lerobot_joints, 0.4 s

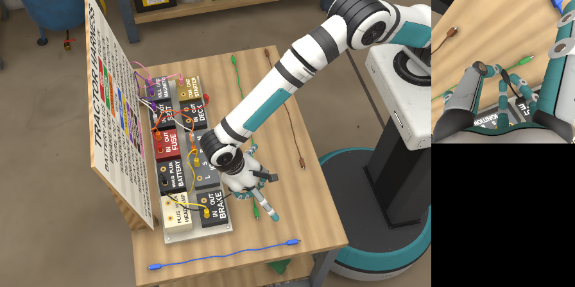R joints -18 50 79 7 71 14, 576 193 71, -36 0 -93, 93 1 -36, 23, tips 0 -17 147, 113 -37 129, 12 16 148, -12 16 148, -111 -36 131. Torso joints 745. Base. Camera 731 747 1171, -6 -55 -84, -98 18 -5
{"j1.pos": -17.6, "j2.pos": 49.5, "j3.pos": 79.4, "j4.pos": 6.5, "j5.pos": 71.2, "j6.pos": 13.8, "grip.pos": 14, "thumb_x.pos": 0.0, "thumb_y.pos": -17.5, "thumb_z.pos": 146.9, "index_x.pos": 112.9, "index_y.pos": -36.5, "index_z.pos": 129.1, "middle_x.pos": 12.3, "middle_y.pos": 16.3, "middle_z.pos": 148.1, "ring_x.pos": -11.9, "ring_y.pos": 16.0, "ring_z.pos": 147.7, "little_x.pos": -111.3, "little_y.pos": -36.1, "little_z.pos": 130.7, "t1.pos": 745.0, "forward.pos": 0.0, "left.pos": 0.0, "turn_left.pos": 0.0}

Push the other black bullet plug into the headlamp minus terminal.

{"j1.pos": -17.6, "j2.pos": 43.7, "j3.pos": 79.7, "j4.pos": 2.7, "j5.pos": 64.8, "j6.pos": 15.7, "grip.pos": 4, "thumb_x.pos": 0.0, "thumb_y.pos": -17.8, "thumb_z.pos": 147.1, "index_x.pos": 113.2, "index_y.pos": -36.6, "index_z.pos": 128.8, "middle_x.pos": 5.7, "middle_y.pos": 13.1, "middle_z.pos": 145.0, "ring_x.pos": -6.0, "ring_y.pos": 14.2, "ring_z.pos": 144.9, "little_x.pos": -113.0, "little_y.pos": -36.6, "little_z.pos": 129.0, "t1.pos": 745.0, "forward.pos": 0.0, "left.pos": 0.0, "turn_left.pos": 0.0}
